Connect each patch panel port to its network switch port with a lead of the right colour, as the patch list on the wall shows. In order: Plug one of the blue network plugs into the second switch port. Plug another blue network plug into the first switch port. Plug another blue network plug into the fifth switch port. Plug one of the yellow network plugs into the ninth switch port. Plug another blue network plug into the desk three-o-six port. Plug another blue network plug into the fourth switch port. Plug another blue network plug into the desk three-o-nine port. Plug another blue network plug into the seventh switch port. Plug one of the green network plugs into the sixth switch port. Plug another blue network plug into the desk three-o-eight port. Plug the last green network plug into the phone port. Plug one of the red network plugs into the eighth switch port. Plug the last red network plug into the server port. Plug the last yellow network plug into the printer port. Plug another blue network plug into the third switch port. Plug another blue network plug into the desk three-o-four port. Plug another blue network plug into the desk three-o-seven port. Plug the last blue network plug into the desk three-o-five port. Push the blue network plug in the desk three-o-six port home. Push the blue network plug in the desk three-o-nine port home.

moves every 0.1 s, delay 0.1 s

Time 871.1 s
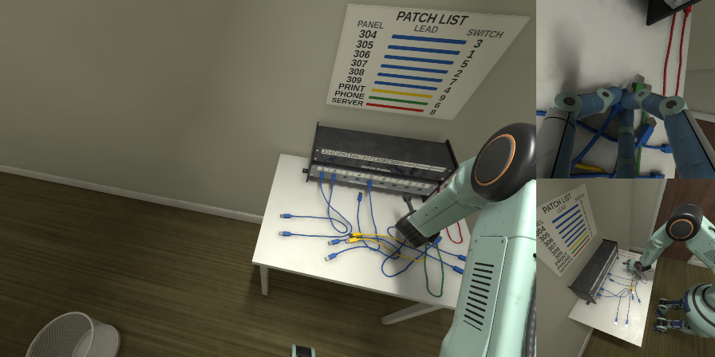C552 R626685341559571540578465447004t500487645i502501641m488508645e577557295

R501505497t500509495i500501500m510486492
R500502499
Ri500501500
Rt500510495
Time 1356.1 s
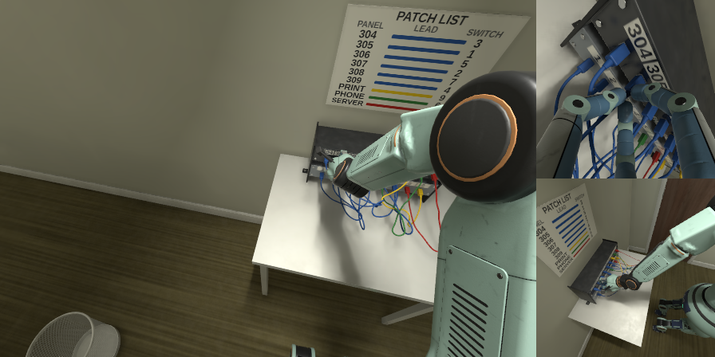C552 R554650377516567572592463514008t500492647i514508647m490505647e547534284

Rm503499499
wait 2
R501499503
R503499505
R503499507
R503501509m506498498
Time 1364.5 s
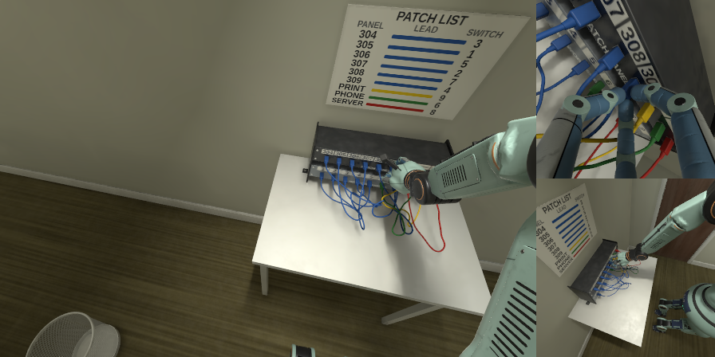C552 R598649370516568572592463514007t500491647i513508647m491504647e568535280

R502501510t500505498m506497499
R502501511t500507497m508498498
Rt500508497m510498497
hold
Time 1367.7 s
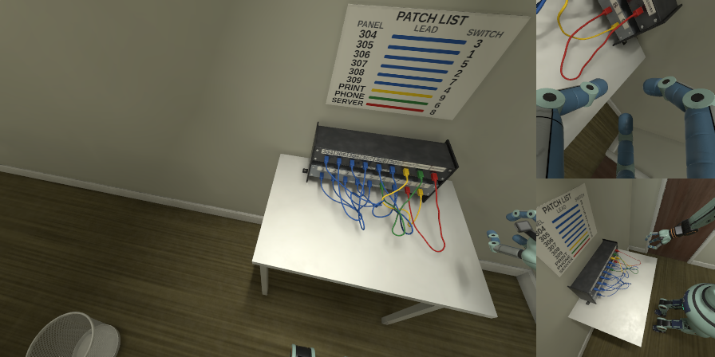C552 R634627308517564575591461512045t500470646i526515646m474515647e575516244

hold
hold
hold
hold
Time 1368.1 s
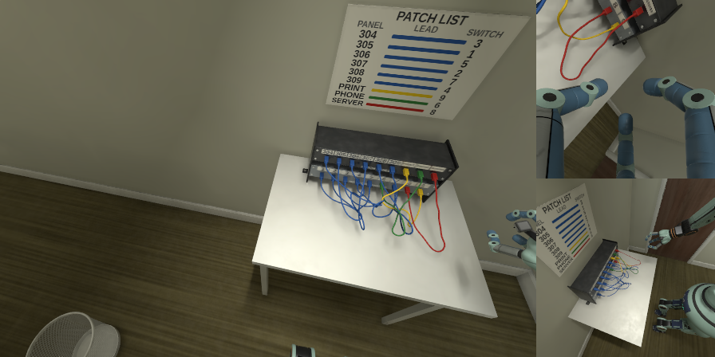C552 R634627308517564575591461512045t500470646i526515646m474515647e575516244

done
